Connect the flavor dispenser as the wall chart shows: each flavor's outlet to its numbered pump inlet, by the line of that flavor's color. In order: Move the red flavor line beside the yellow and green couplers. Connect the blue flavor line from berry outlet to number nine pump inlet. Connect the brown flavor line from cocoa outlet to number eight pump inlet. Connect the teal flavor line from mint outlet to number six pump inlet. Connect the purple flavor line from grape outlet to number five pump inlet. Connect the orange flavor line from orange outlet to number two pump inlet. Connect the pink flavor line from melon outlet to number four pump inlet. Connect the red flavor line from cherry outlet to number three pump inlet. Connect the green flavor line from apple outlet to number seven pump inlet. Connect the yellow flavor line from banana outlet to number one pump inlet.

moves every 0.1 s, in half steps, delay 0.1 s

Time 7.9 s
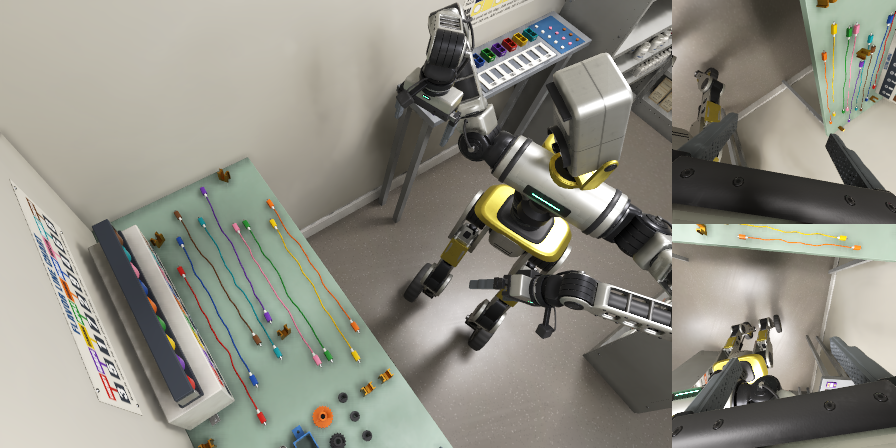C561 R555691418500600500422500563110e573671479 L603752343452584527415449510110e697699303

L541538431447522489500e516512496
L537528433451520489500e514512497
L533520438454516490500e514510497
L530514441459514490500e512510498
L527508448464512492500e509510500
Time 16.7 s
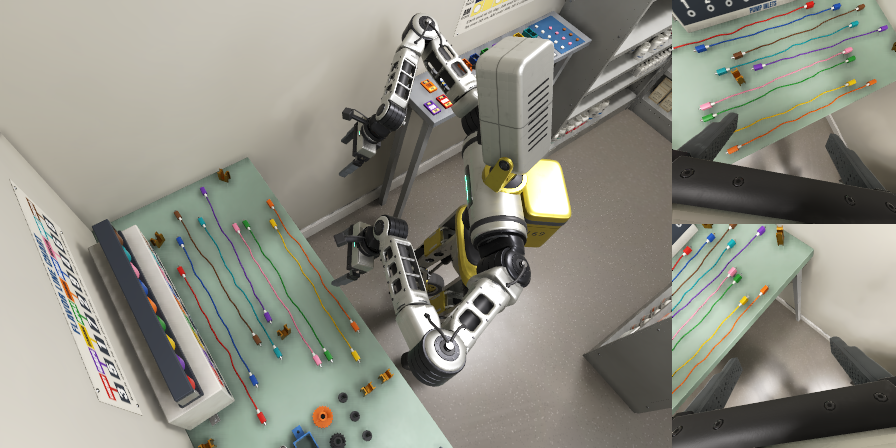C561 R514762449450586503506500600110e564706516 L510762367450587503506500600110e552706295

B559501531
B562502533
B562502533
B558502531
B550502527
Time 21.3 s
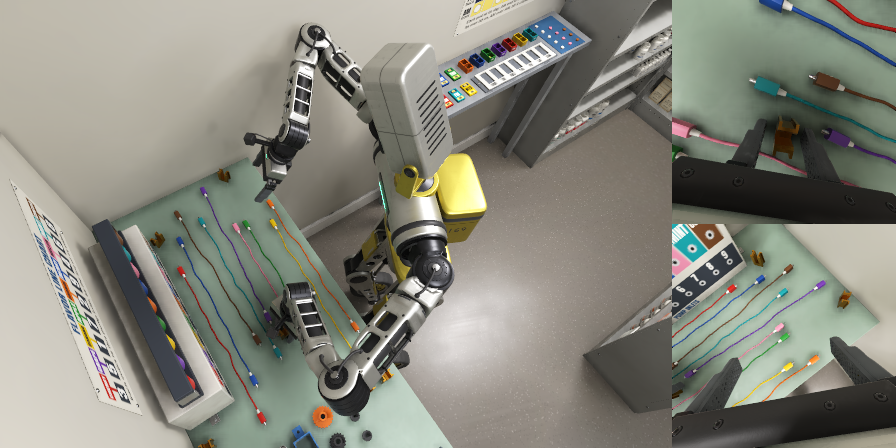C561 R456763427451587493487500599110e494706502 L477815336481597483433500574044e513729286

L499500498500500500460
L500500500500500500464
hold
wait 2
L501474497e503482496
L504452491e515468490
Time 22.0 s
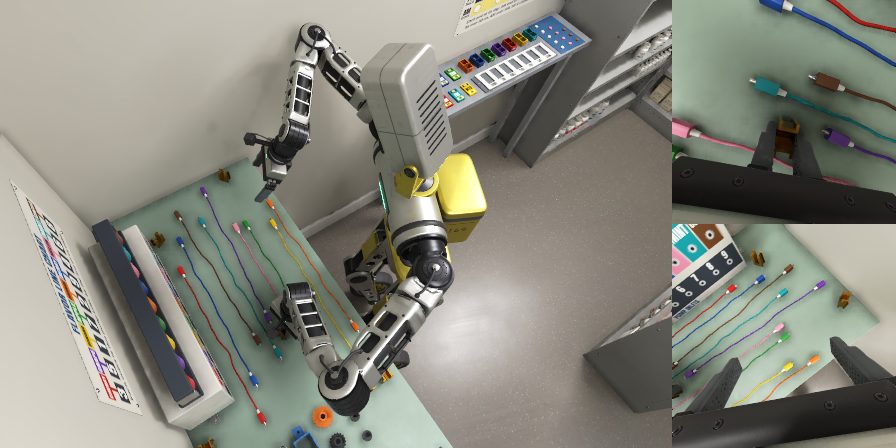C561 R456763427451587493487500599110e494706502 L477815336481597483433500574019e513729286

L514452466
L528466438
L536480418
L539494412
L540500409e615520456
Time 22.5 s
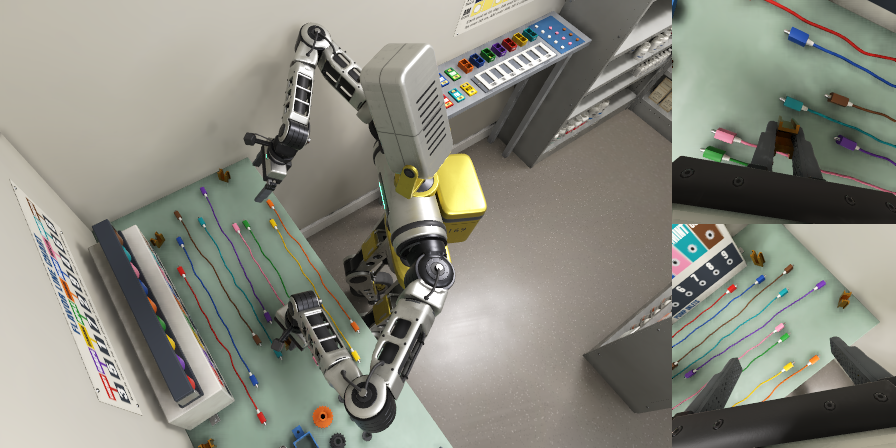C561 R456763427451587493487500599110e494706502 L481806326481597483433499574019e528724277

L540502409
L537510415
L531518430
L520532456
L507540483
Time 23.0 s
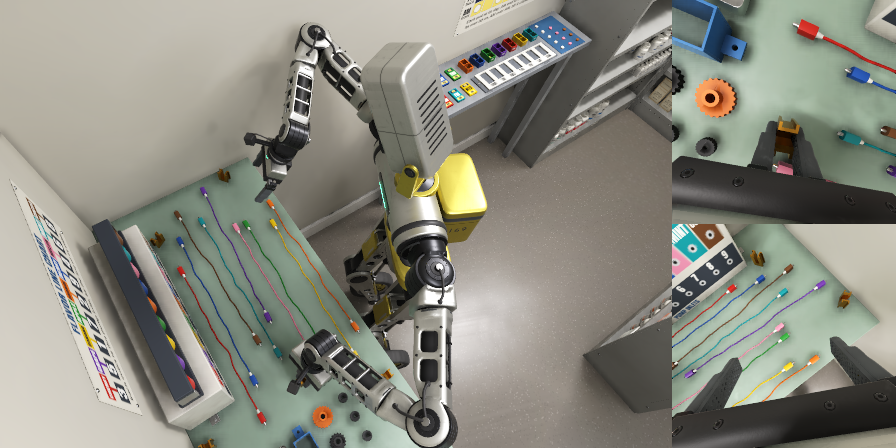C561 R456763427451587493487500599110e494706502 L493808301481597483433499574019e556728269

L500534500
L499522503
L500510500
L500502500
hold
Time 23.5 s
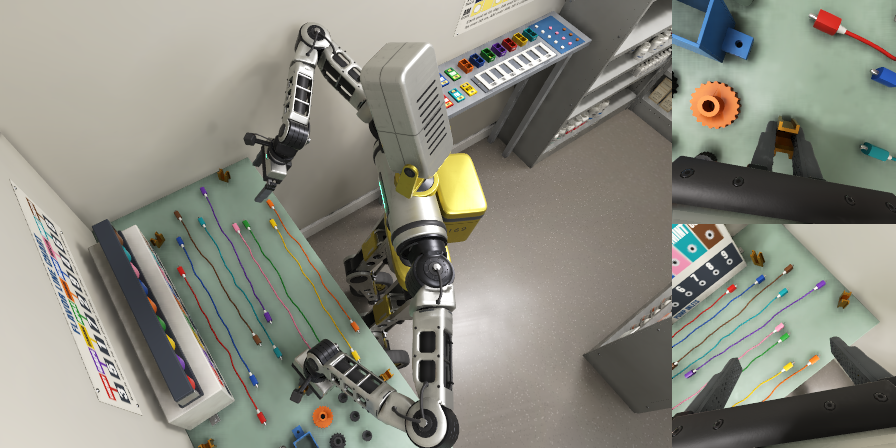C561 R456763427451587493487500599110e494706502 L494815299481597483433500574019e555729269

hold
L500500500500500500525
hold
hold
hold
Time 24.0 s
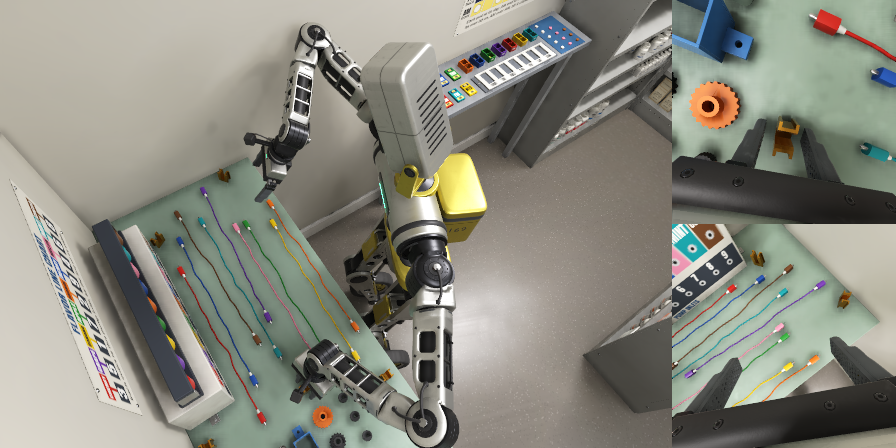C561 R456763427451587493487500599110e494706502 L494815299481597483433500574044e555729269

R496502497500500500493 L500496500
R482512482498504501500 L500478500
R462524466497510504488 L500454500
R444534448497514506500 L500436500
R431540437497518506489 L499426498500498500500
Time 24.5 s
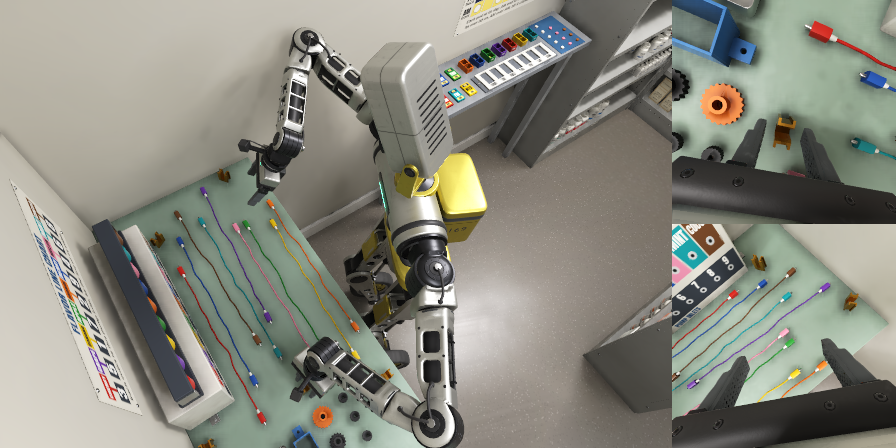C561 R451766422449586495492501600091e490706498 L494808299481597483433500574044e558729269

R426542433497520506500 L493422495498492501500
R424544434495518507488 L484424490496486502497
R425544435495518507500 L473448487496478502500
R425544435496518509488 L462476484495470503500
R426542433497518508500 L458496479495466503500
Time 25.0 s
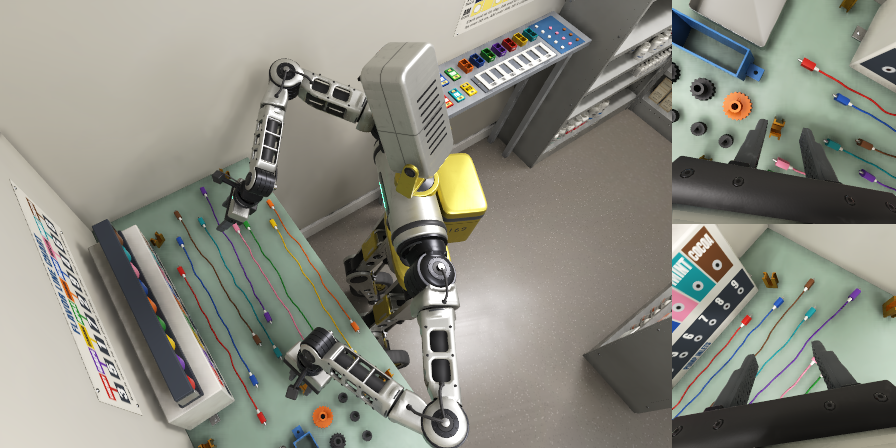C561 R433776407444583501508505600068e476713475 L490791297481596480426500567041e560727269

R426542433497518508489 L459502478496464505500
R426542433496520509500 L460504480494466505500
R428544436496518509494 L460504480493466504497
R436552443497516508500 L460504480494466501500
R444558450499516507500 L460504480494466501500
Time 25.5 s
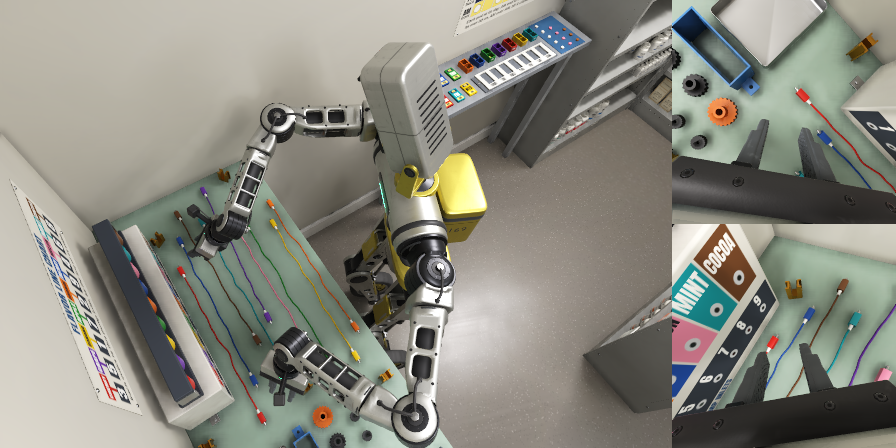C561 R411790387439579510526509596039e472724448 L478792291488594468407500537038e546725271

R458556463499514507500 L460506480493466504500
R472546476498510505500 L461510482493466504500
R485528490 L464520483492466502500
R496510497 L467532484494468501500e447504523
L476542488496476500500
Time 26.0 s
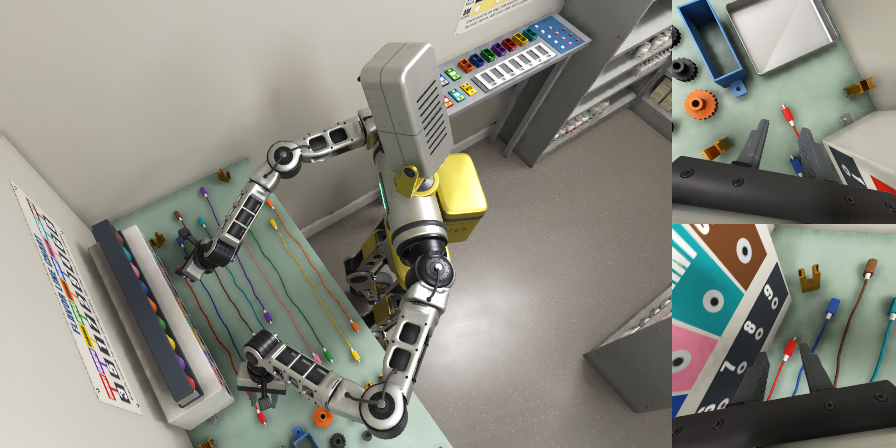C561 R403801380437576515535510593039e477737428 L468795286498592460400500505038e532725275

L485542492496484500500
L494528497498492501500
hold
hold
L500500500500500500500
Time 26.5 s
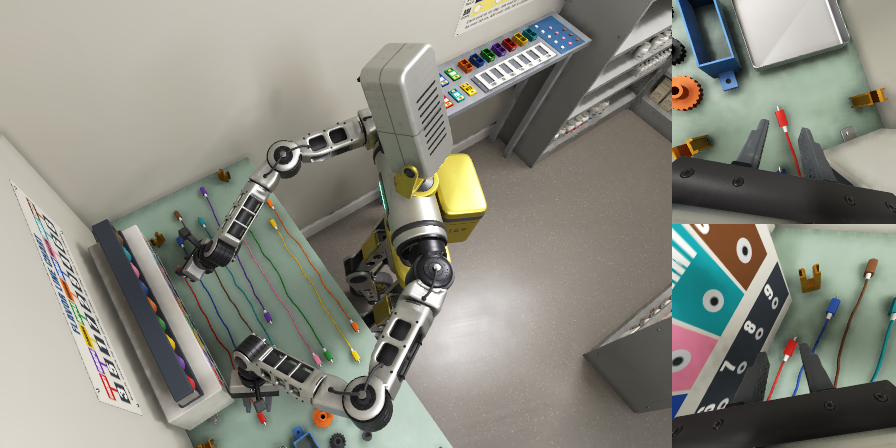C561 R403801380437576515534510593039e477737429 L465802285502591458400500495038e525727279

hold
R498504501 L502504499
R492520502 L503520492
R486538503500498500500 L502538487500498500500
R486548503 L502548486
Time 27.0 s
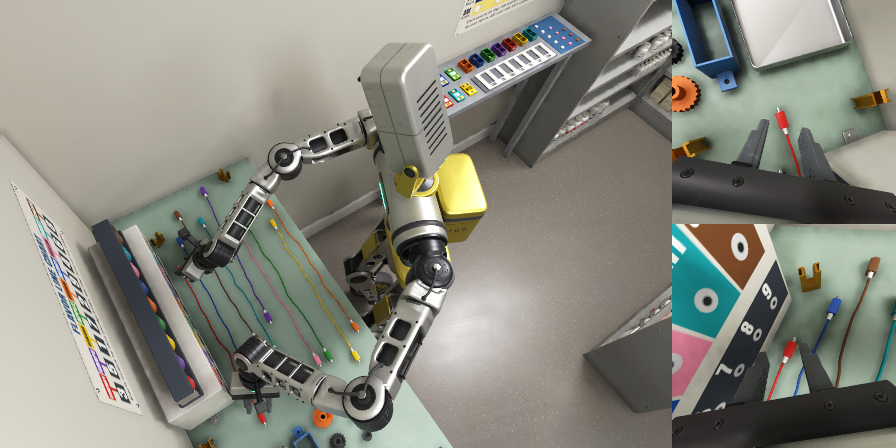C561 R402804380437576515534510593039e477738428 L465805284502591458400500494038e525727279

R487548505 L502546487
R492542502 L503540492
R494532501 L500532496
R496518500 L499518498
R500506500
